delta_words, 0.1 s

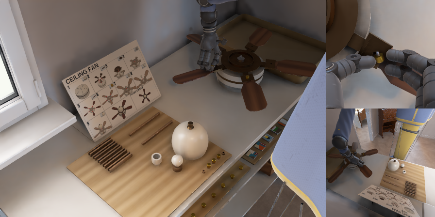R 201 1076 1501, 8 98 -19, -61 -11 -79, 17, tips 0 -21 159, 15 19 160, -15 19 160. Base. Camera 1996, -2 66 75, 100 3 0

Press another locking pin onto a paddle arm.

R down 1 away 1 close 6t500505500i500495500m500495500
